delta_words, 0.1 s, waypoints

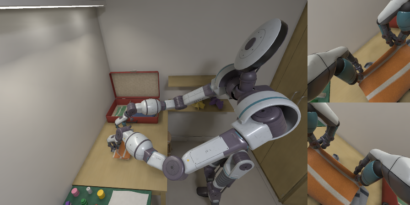R -352 947 966, -4 100 -1, -99 -4 -10, 0, tips 22 47 153, 35 64 155, 5 62 153. L -366 946 773, -4 100 1, 96 4 -28, 0, tips 24 -44 154, 32 -64 155, 6 -61 152. Base. Camera 1056, -3 56 83, 100 6 0

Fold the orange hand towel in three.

R left 22 down 19 away 2 tipaway 0 open 1t502528488i494482492m501492496 L left 22 down 19 away 2 tipaway 0t501471488i496518492m500505497 B500500500
